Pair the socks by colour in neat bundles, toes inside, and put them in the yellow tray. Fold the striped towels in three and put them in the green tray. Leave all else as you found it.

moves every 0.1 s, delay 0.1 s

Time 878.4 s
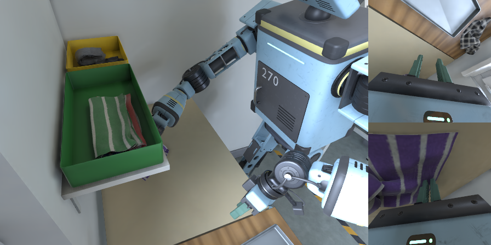C541 R449694401456590499475487404006e514623463 L539652328455589499439469427034e629589289

R511504481502488498500e501497489
R512504480502487498500
R513504479502486498500
R514504478502486498500
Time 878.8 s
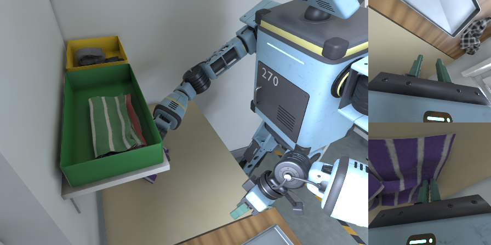C541 R454694393458591494494491401006e515621459 L539652328455589499439469427034e629589289

R514504478502487498500
R514504477501486498500
R515504476501486498500
R516504476501486498500
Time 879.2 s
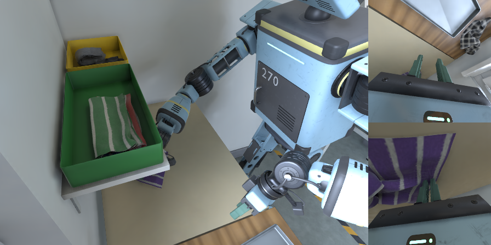C541 R460694384462592489514494401007e518621453 L539652328455589499439469427034e629589289

R517504475501486498500
R518504476501486499500
R520504476501486498500
R521504476501485498500
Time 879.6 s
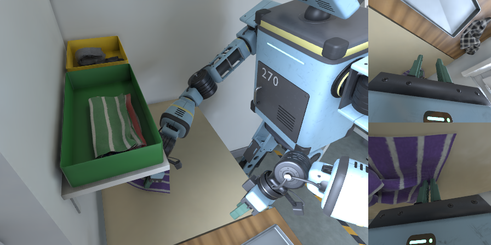C541 R467694373466593484535496406007e521620446 L539652328455589499439469427034e629589289

R522504476501485498500
R525504477501485498500
R527504478501485498500
R528504480501484498500
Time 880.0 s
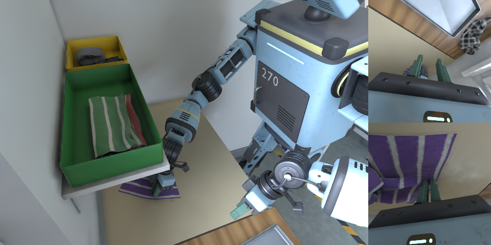C541 R477695364472594478555497417007e525619441 L539652328455589499439469427034e629589289

R530504482502483497500e505500493
R531504486502483497500e503500496
R532504490502483498500e502504501
R532504493503483498500e502506503
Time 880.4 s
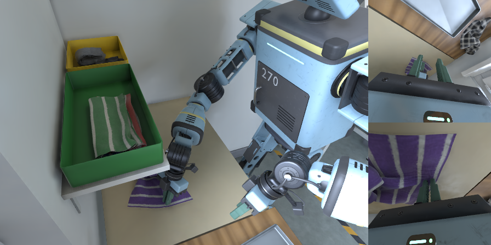C541 R490695357480595475574498433006e526620440 L539652327455589499439469427034e629588289

R526504498503485498500
R520503502503488498500
R517503504503490498500
R518503503503490499500
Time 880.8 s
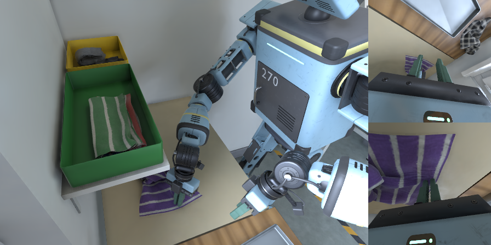C541 R499695357487596476586499449006e525622442 L539652328455589499439469427034e629589289

R518503505503490499500
R517503507503489499500
R516503508502489499500
R516503508502489499500
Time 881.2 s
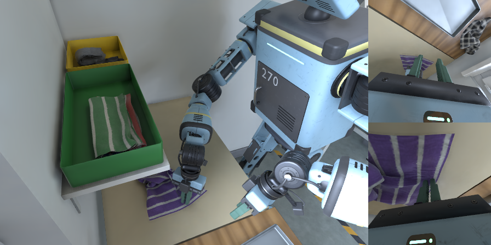C541 R506695360491597477593500463006e524623446 L539652327455589499439469427034e629589289

R515503509503489499500
R515503509503490500500
R515503510503490500500
R515503511503489501500
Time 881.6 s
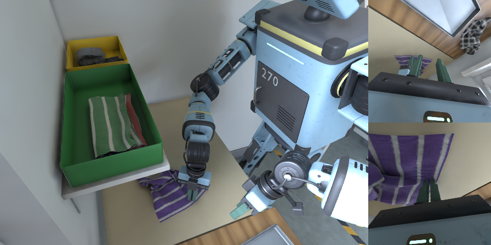C541 R512695363494598480598501478006e522624449 L539652327455589499439469427034e629589289

R514503511503489501500
R513503512503490501500
R513503512503490501500
R512503512503490501500e495498507
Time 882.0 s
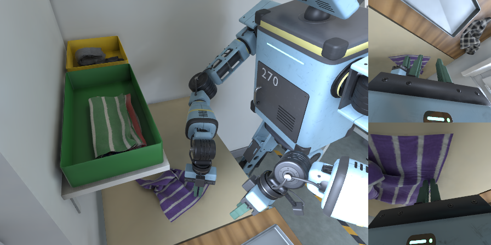C541 R518695368495598482600504494006e521625453 L539652328455589499439469427034e629589289

R512503513503490501500
R511503513503490501500
R511503513504491501500
R511503513504490501500
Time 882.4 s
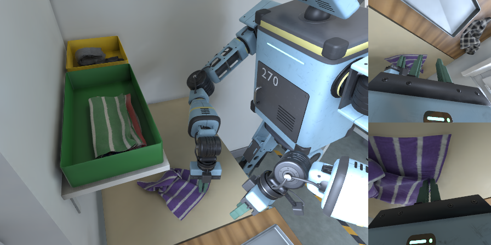C541 R522695373495599485599506509006e519624456 L539652328455589499439469427034e629589289

R515503517504487501500
R518503522504484501500
R519503524504484500500
R519503523504484500500
